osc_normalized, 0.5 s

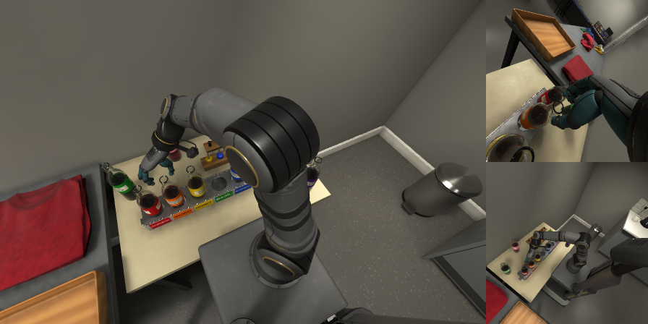R 375 211 215, 0 0 -100, -9 100 0, 43, tips 12 12 105, 18 68 105, 3 67 106. Base. Camera 4 128 733, 51 -24 -83, -43 -90 0

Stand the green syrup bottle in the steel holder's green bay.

[0.427, 0.522, 0.144, -0.008, 0.002, -0.078, -0.14, 0.000, 0.000, 0.000, 0.000, -0.006, 0.001, 0.000, 0.000, 0.000, 0.000, 0.000, 0.000]
